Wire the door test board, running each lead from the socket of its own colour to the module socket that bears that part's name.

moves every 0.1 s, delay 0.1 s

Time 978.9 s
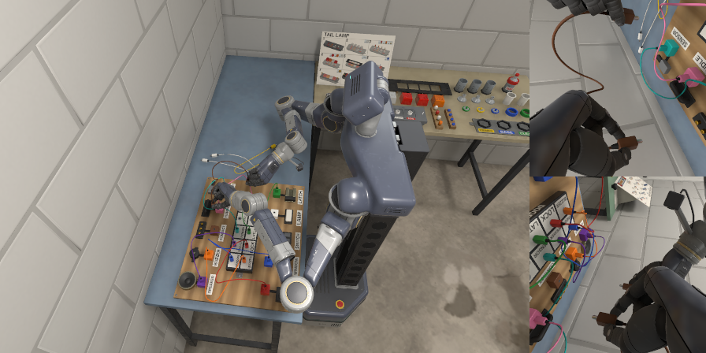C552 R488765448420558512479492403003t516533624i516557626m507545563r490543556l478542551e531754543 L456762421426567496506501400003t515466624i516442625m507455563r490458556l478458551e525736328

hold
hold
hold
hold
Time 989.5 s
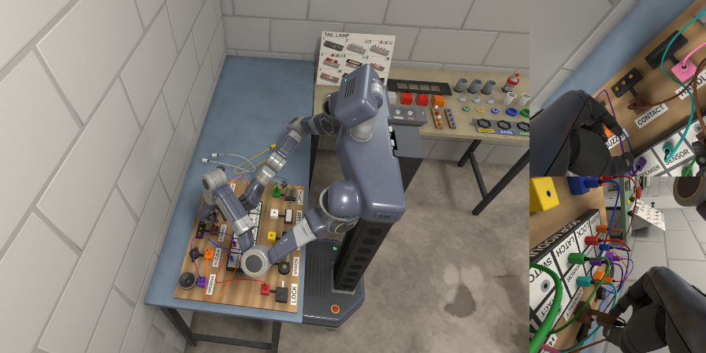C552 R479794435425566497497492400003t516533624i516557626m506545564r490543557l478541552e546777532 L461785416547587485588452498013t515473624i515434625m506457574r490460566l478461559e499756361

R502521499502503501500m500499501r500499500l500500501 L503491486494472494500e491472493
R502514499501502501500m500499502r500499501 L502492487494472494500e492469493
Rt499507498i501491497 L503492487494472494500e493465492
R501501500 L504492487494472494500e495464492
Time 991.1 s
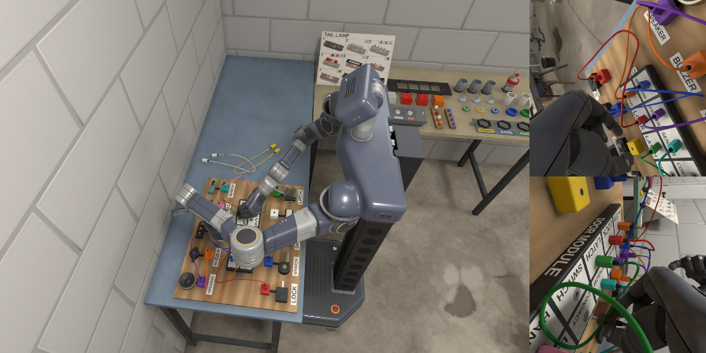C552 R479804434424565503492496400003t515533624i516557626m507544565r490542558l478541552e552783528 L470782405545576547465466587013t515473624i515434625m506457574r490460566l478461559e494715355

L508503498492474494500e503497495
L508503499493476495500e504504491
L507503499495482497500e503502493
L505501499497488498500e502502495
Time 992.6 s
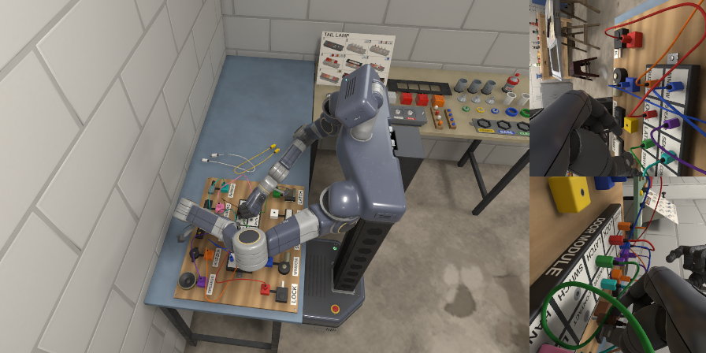C552 R480804435424565503492495400003t515533624i516557626m507544565r490542558l478541552e552783528 L474784404527580554423484562013t515473624i515434625m506457574r490460566l478461559e496713351

R500502499500500499500t501511497i502488496
R499503498500500497500t501512497i502487496m500500499r500500499
R499503499r500501499l500500499
R500503500m500501498
R501504501t501513496i502487495r500501499
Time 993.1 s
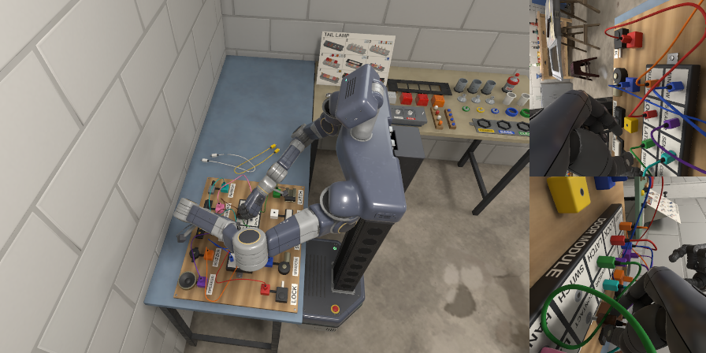C552 R479805434426567503492496400003t515533625i516557626m507544564r490542557l478541552e550782527 L474784404527580554423484562013t515473624i515434625m506457574r490460566l478461559e496712351

R502504501
R502504500
R501505500
Rt502515495i503484494
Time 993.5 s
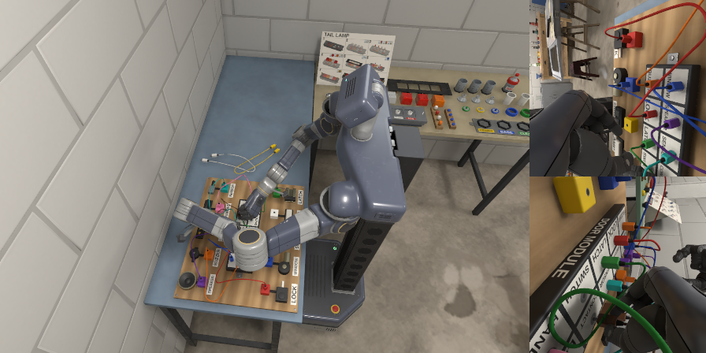C552 R479806434426567503492496400003t514533624i516557626m507545563r490543556l478541551e551783527 L474784404527580554423484562013t515473624i515434625m506457574r490460566l478461559e496712351

Rt503517494i503482493
Rt503520494i504479492
Rt503522492i504477490
Rt505527489i506472486
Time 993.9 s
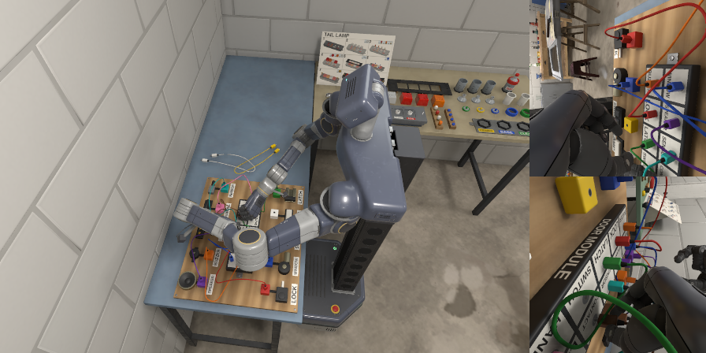C552 R479807434426567503492495400002t513534624i516557626m507545563r490543556l478541551e551783527 L474784404527580554423484562013t515473624i515434625m506457574r490460566l478461559e496713351

R501504504t505529488i506470485
R501506506i505469485
R500508508
R499510509
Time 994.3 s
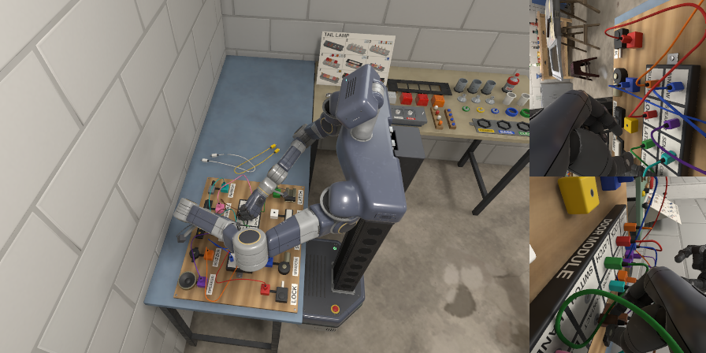C552 R479808434426567502492495400001t513535624i516557626m507545563r490543556l478541551e552783528 L474784404527580554423484562013t515473624i515434625m506457574r490460566l478461559e496713351

R499511509
R499509507t506528488i507466484
R499509507
hold
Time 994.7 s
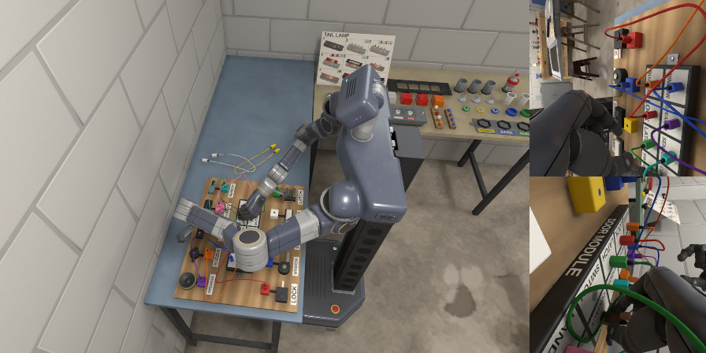C552 R480809436425567501493494400000t512537623i515560627m507545563r490543556l478541551e554782530 L474784404527580554423484562013t515473624i515434625m506457574r490460566l478461559e496713351

hold
R499504504i507463482
R500501501
R501499500
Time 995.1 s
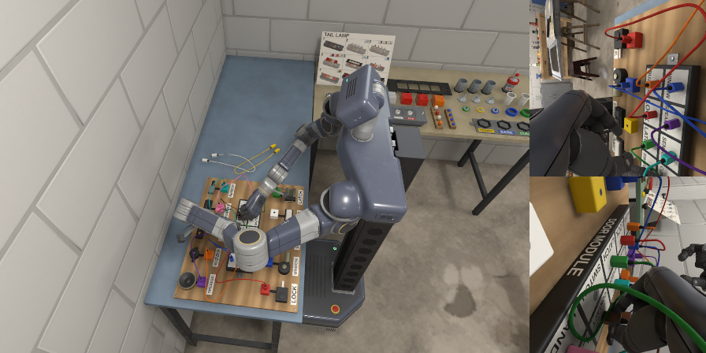C552 R480809436426567502493494400000t511538623i515561627m507545563r490543556l478541551e554782529 L474784404527580554423484562013t515473624i515434625m506457574r490460566l478461559e496713351

R501498500
hold
hold
R502499501i506465483
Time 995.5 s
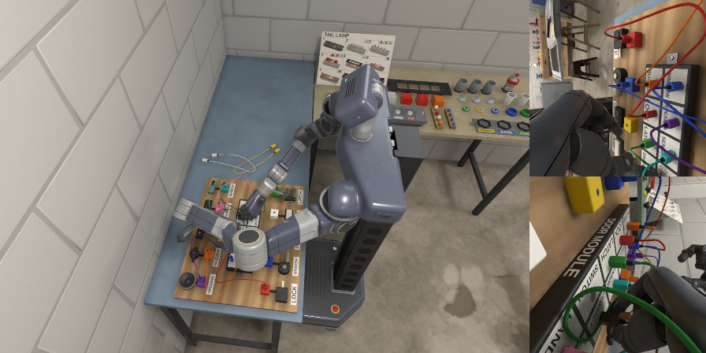C552 R480809435426567503492495400000t513537624i516559627m507545563r490543556l478541551e553783528 L474784404527580554423484562013t515473624i515434625m506457574r490460566l478461559e496713351

Rt504519492i504474489m500500502r500499501l501500501
Rt503503498i501492496m500499507r500498506l501498503
Rt502492500i499505498l501498505
Rt503490500i499507498
Rt502490501i499508499m499500502r500500502
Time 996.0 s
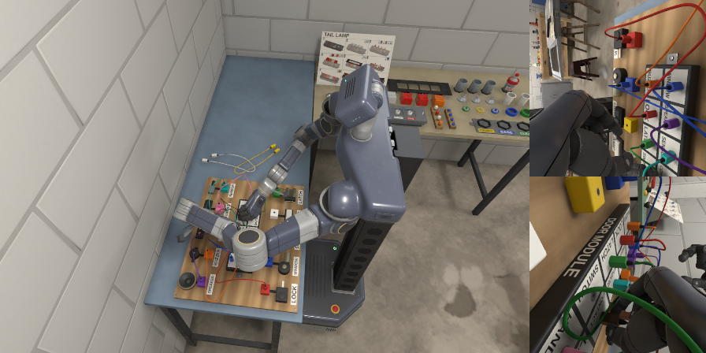C552 R480809435426567503492496400004t514533624i516561626m507544569r490541562l479539555e553783528 L474784404527580554423484562013t515473624i515434625m506457574r490460566l478461559e496712351

Rt500495501m499500502r500500502l500500502
Rt500499500i500502500
Rt500501500i500499500m500500502r500500502l500500502
Rm500500502r500500502l500500502
hold
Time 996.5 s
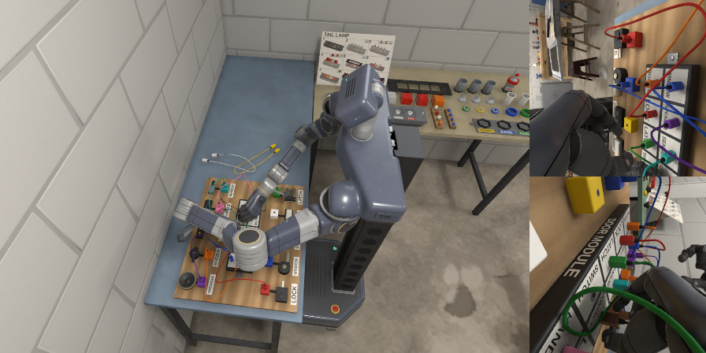C552 R480809435426567503492496400014t515527624i515567625m506544572r490541565l478539558e553783528 L474784404527580554423484562013t515473624i515434625m506457574r490460566l478461559e496712351

Rm500500502r500499501
Rr500499501
R501499500
R502494500 L501498502502504501500
R505486500 L502497504505509502500
R511475500 L503495507508515503500
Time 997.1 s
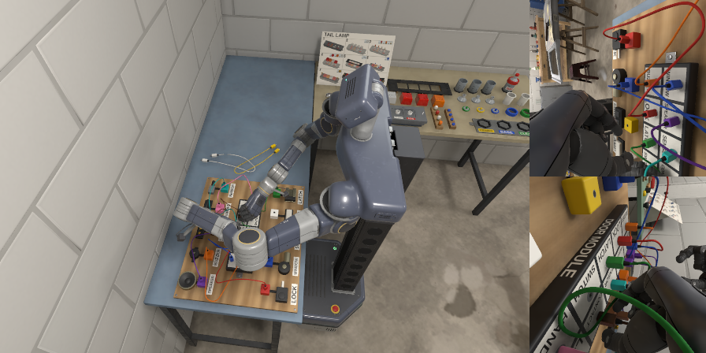C552 R480807435426567503492496400013t515527624i515567625m506544574r490540566l478539559e553783528 L474784405528579555426482565013t515473624i515434625m506457574r490460566l478461559e496712351

R517466500 L504494509510520505500
R521463504498502498500 L504492511511524506500
R522464509495506496500 L504492512512525506500e498495506
R514468518492511492500 L504492512513525506500e498493506
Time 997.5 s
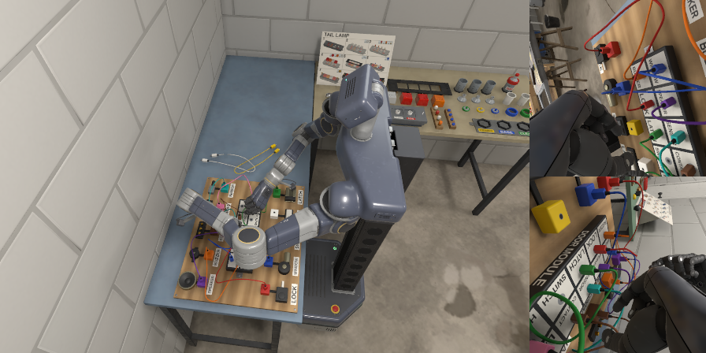C552 R488792436428569503490494401013t515527624i515567625m506544574r490540566l478539559e551782529 L475781409541573555452466580013t515473624i515434625m506457574r490460566l478461559e495712352

R505473526489515488500 L504492512513526506500e498496505
R497476532486517486500 L504492512512526506500
R492477535485519486500 L504492513512525506500
R490477537485519485500 L504491513513525506500
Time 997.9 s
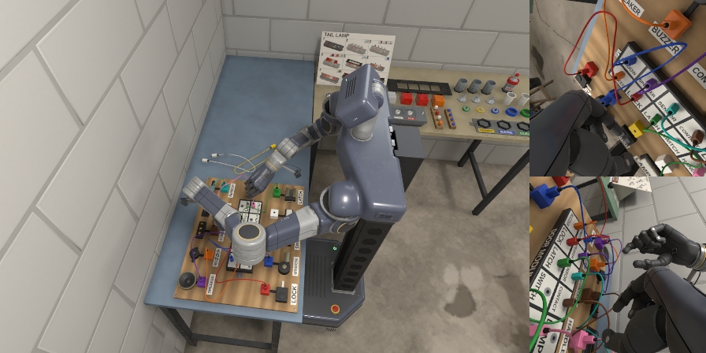C552 R489781449442582504465480409013t515527624i515567625m506544574r490540566l478539559e556783529 L477777414556567550489447584013t515473624i515434625m506457574r490460566l478461559e495710354

R490477537485519485500 L504491512513525506500
R491477536485520485500 L505492512513525506500e500497501
R491478536484520485500 L505492513513526506500
R490479536485520485500 L505491513512526506500
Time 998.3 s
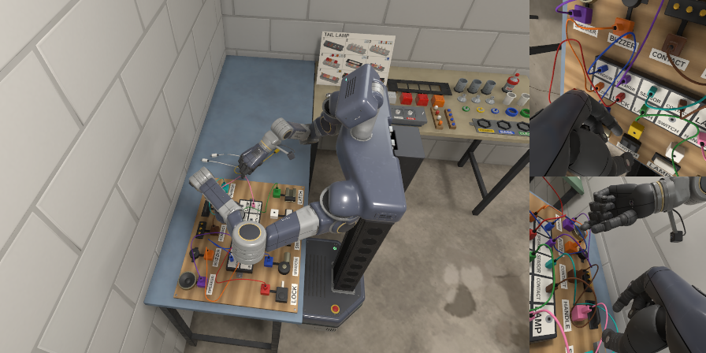C552 R485771465464593497434472430013t515527624i515567625m506544574r490540566l478539559e556782530 L479774419567563538525432569013t515473624i515434625m506457574r490460566l478461559e495709354

R490481535486520486500 L505491513513525506500
R490486530487522490500 L505491513513525506500
R489492525488524493500 L505492512513525506500e500501500
R489499519490526495500 L506493510512526505500e500501500
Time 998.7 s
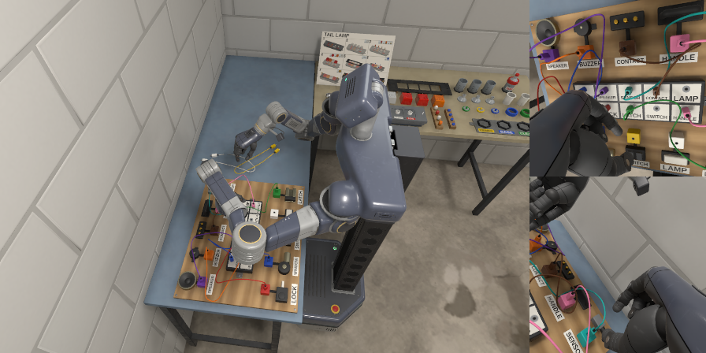C552 R481764479478596485411474462013t515527624i515567625m506544574r490540566l478539559e553779534 L481770425573564522554425539013t515473624i515434625m506457574r490460566l478461559e495710354

R489503515491527497500 L506493509512526505500e500505498
R488504513492528498500 L506495509513526504500e500508497
R488505512492528498500 L506496507513526504500
R488505513492528498500 L506496506512526504500
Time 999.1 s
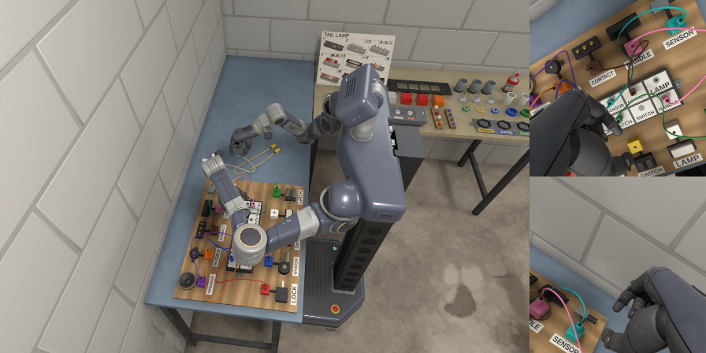C552 R475766486476595480403477505013t515527624i515567625m506544574r490540566l478539559e552781530 L483768428574567505567426499013t515473624i515434625m506457574r490460566l478461559e495712353

R488504513492528498500e489500493 L507496507512526504500
R488504513492528498500e486497495 L507496507512526504500
R488505513492528498500 L507496507513526504500
R488505514492528499500 L508496507513526504500
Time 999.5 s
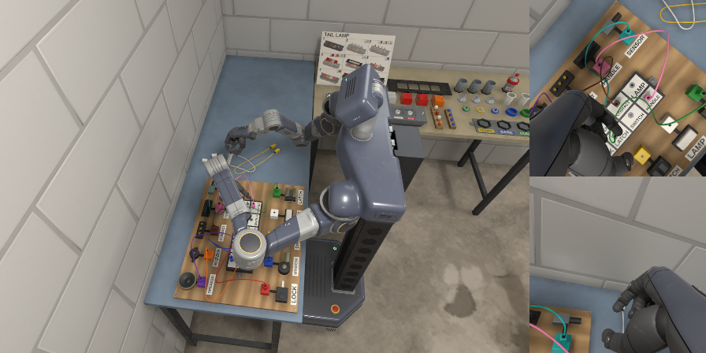C552 R470768491471594479411483543013t515527624i515567625m506544574r490540566l478539559e548782527 L485766430570571490564432464013t515473624i515434625m506457574r490460566l478461559e495716352

R488506516492527500500 L508495506512526504500e499510501
R487509520492527502500 L508495507512526504500e499507502
R486513526493527505500 L509496509512525505500
R485517532493526508500 L510496512511524509500
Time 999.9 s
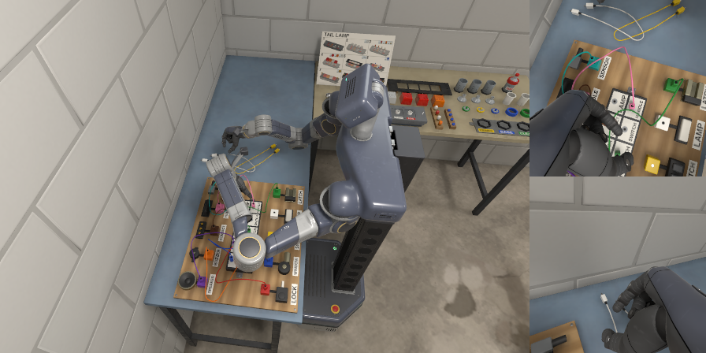C552 R463772500461590482442491581013t515527624i515567625m506544574r490540566l478539559e543782522 L488765434557579477543448426013t515473624i515434625m506457574r490460566l478461559e495721352

R484518535494526511500e513509492 L512496517510523513500
R485520536494526511500e511507493 L514497521510521516500
R485520535494526511500e506505493 L515498523510519519500
R485522531494525511500e501504493 L516498524510519520500
